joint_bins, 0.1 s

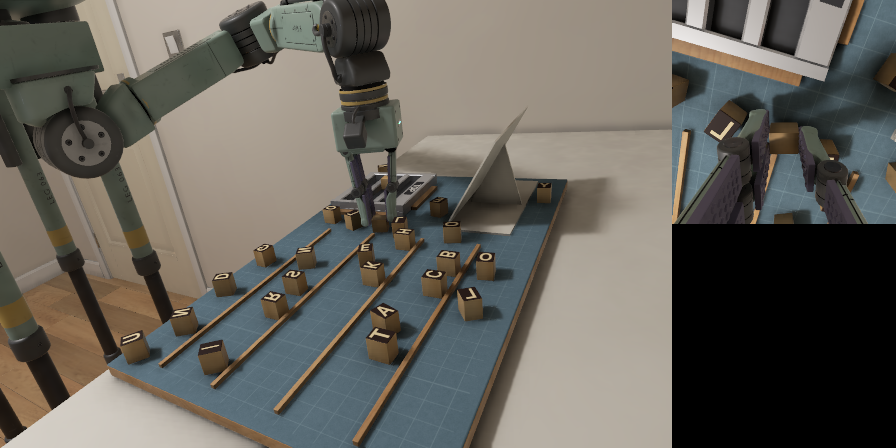R joints -64 108 89 108 -108 -86 -139, 692 66 52, 0 0 -100, 100 10 0, 21. Torso joints 583. Base. Camera 893 -506 295, -40 83 -39, 92 36 -16

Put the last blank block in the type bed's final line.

126 128 123 127 126 123 130 28 128 128 128 128
